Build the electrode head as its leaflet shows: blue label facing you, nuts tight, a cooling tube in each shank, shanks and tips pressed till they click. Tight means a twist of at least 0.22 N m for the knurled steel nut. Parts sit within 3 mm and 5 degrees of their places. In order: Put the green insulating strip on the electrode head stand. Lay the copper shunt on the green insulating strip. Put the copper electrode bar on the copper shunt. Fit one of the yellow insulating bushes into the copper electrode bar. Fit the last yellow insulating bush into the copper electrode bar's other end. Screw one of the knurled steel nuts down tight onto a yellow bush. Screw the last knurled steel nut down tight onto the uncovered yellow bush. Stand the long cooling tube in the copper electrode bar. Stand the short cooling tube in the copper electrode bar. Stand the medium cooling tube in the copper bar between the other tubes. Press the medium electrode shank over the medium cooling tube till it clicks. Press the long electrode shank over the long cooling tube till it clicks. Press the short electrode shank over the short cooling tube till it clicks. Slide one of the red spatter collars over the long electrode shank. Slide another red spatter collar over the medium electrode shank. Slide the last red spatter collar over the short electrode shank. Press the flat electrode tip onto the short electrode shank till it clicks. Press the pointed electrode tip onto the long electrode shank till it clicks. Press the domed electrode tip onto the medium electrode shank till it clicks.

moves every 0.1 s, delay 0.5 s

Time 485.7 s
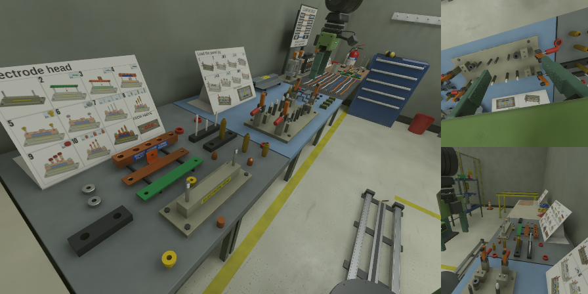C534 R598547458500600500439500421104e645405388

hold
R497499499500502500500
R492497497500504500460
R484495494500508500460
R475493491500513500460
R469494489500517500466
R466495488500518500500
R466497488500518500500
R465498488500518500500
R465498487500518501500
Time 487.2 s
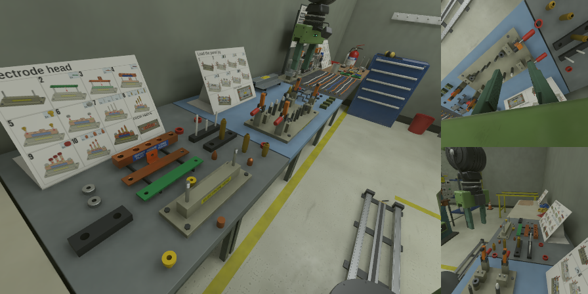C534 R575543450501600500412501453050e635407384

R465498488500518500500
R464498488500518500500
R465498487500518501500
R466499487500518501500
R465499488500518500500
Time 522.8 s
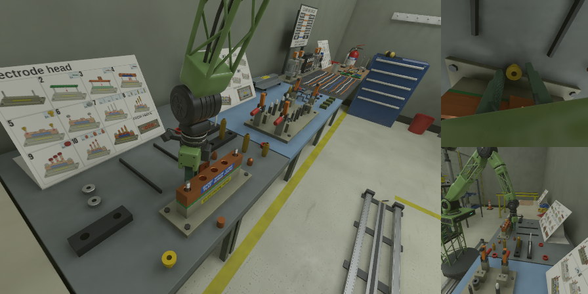C534 R490611361500600500513500599042e527445325

R500499500
R500491500
R500481500
R500465500
R500454500
R501451496
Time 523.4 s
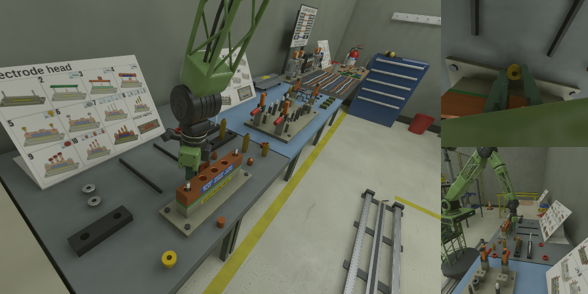C534 R490611361500600500513500599026e527444324

R500457493500499500500
R500471492500493500500
R500483491500486500500
R500491489500482500500
R500492487500481500500
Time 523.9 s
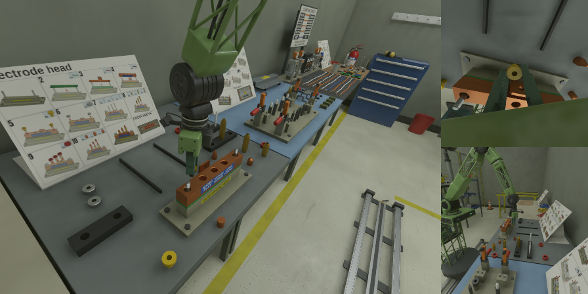C534 R490594361500600500513500599026e536432316

R500492485500480500500
R500494485500480500500
R500494484500481500500
R501493484499481500500
R500493484499481499500
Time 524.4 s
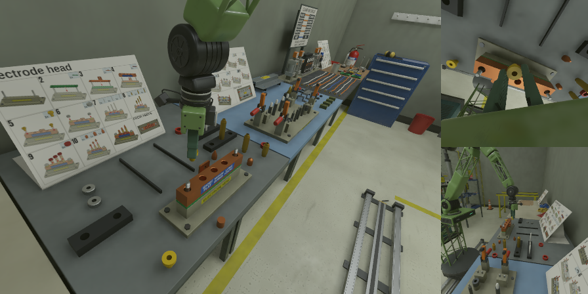C534 R490582356500600500492500600026e540425308

R500493484500481500500
R500494484500481500500
R501494485500481500500
R500497487500481500500
R500499488500483500500
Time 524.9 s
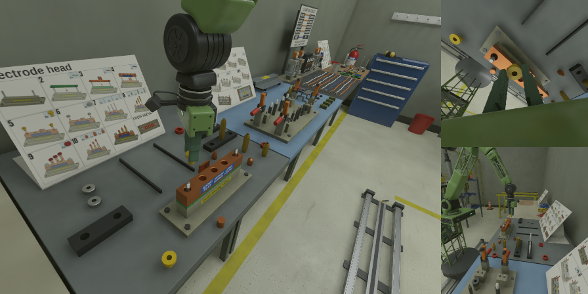C534 R490579348500600500460500592026e541422303

R500503491500487500500
R500506493500492500500
R500510495500496500500
R500512496
R500508498
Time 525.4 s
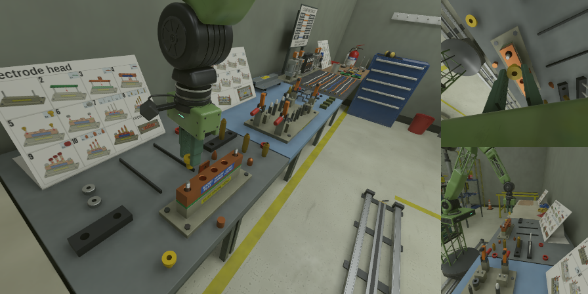C534 R490576339500600500428500569026e542418297

hold
hold
R500500500
R500501500
R500503500
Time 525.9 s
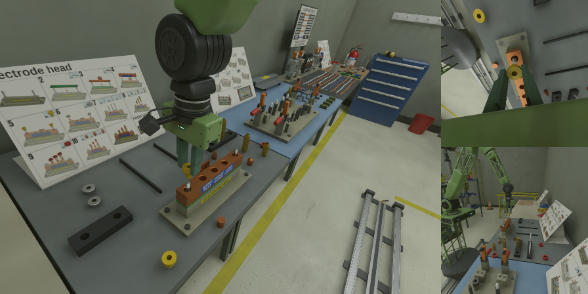C534 R490580336500600500421500561026e540420297

R499505500
R499506500
R500507500
R500511500
R500515500
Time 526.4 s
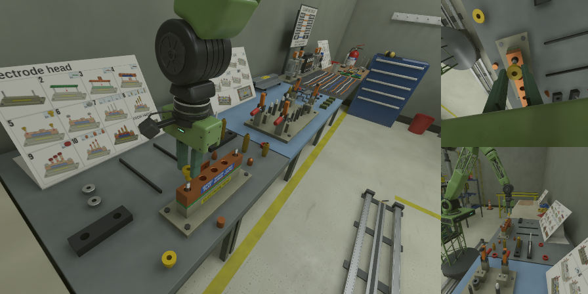C534 R490581336500600500421500561026e539420298

R500516500
R500514500
R500513500
R500513500
R500510500
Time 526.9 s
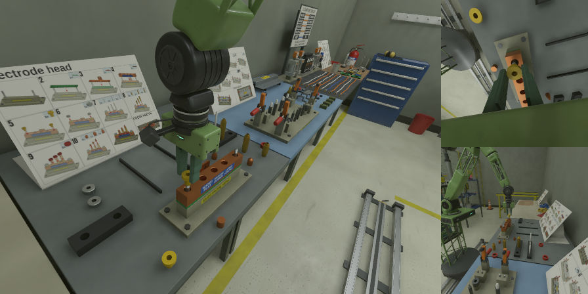C534 R490586336500600500421500561026e536423300

R500507500
hold
hold
hold
R500501500500500500510
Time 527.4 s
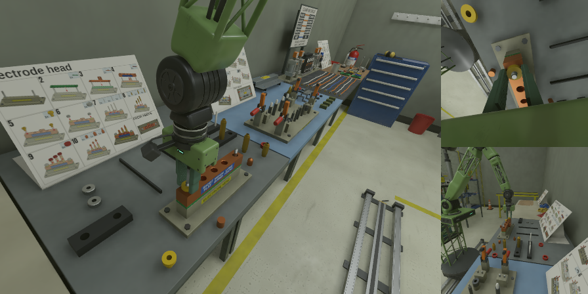C534 R490593336500600500421500561026e532427303

hold
hold
hold
R501498499
R501491499
R500484497
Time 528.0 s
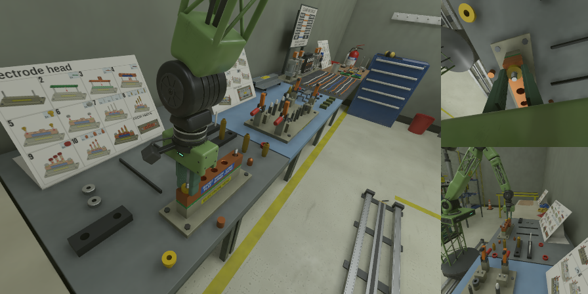C534 R490594336500600500421500561027e531428303

R499480494
R498484487500500500505
R497493478
R496503469
R495512460
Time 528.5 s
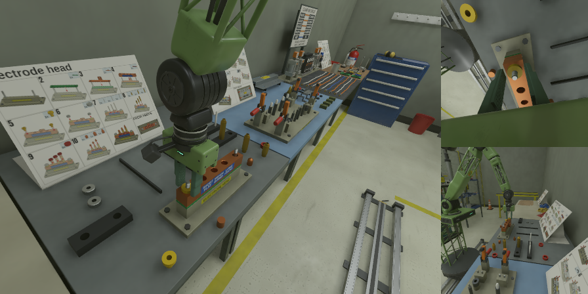C534 R490591336500600500421500561037e534425301

R495515456
R495515456
R496515463
R497518473
R498518484
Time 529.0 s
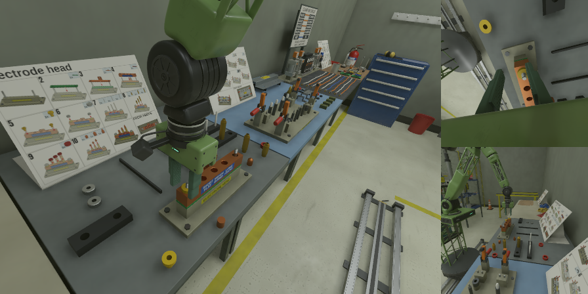C534 R488587327500600500421500561042e534422294

R499515493
R500509498
R500504500
hold
R500500500
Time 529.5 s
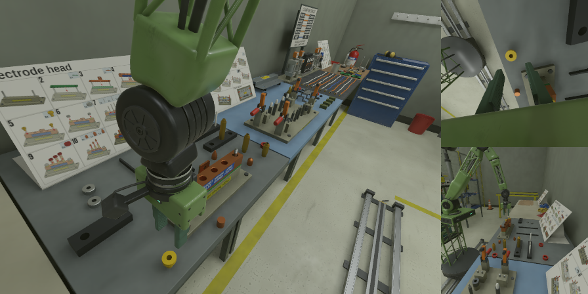C534 R486595306500600501421500561042e524425285

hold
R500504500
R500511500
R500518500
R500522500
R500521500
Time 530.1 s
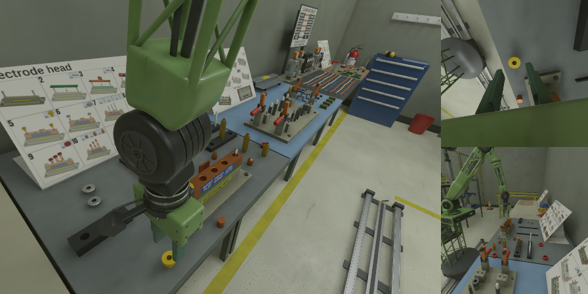C534 R485600305500600500421500561042e520428286

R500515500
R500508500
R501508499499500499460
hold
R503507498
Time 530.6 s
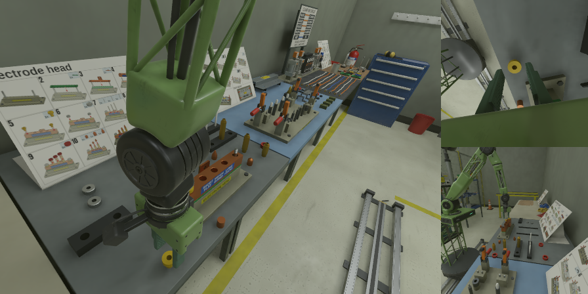C534 R485608305500600500421500561042e514434290

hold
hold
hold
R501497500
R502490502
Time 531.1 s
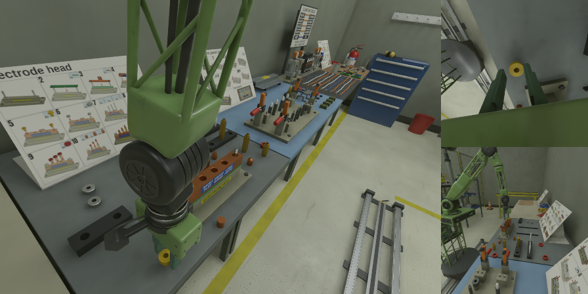C534 R485609305499600501421498562028e513435290

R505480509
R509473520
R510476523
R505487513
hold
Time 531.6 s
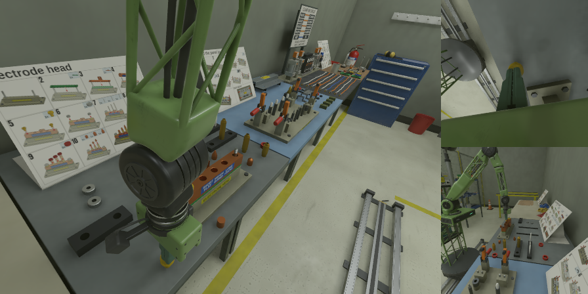C534 R485610305500600500421500562000e514434290

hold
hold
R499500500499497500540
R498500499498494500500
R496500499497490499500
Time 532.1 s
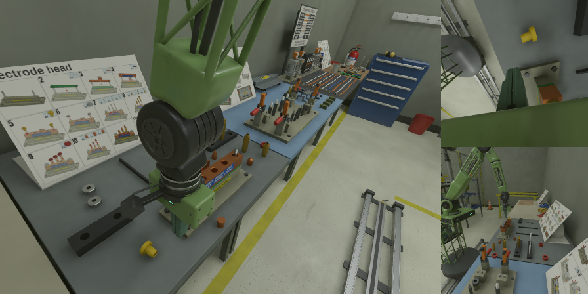C534 R489600312500600500421500562000e523428292

R494500499496485499500
R493500498495483499500
R494499498495482499500
R494499499495482499500
R494500499495482499500
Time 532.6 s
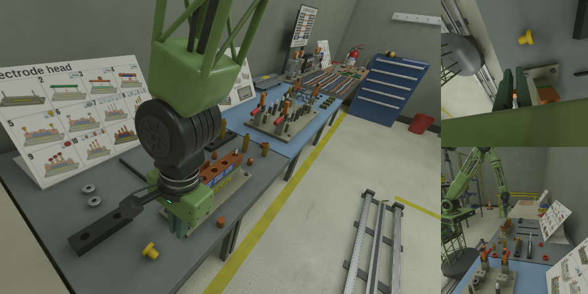C534 R488600312500600498418501557021e523429292

R493500499495482499500
R494499498495482499500
R494499499495482499500
R494500499495482498500
R494500499495482498500
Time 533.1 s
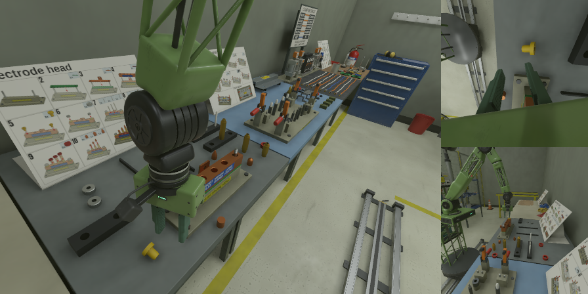C534 R485600311504599490405507530040e521430294

R494500499495482499500
R494499499495483499500
R494499499495483499500
R494499499495482499500
R495499500495482499500
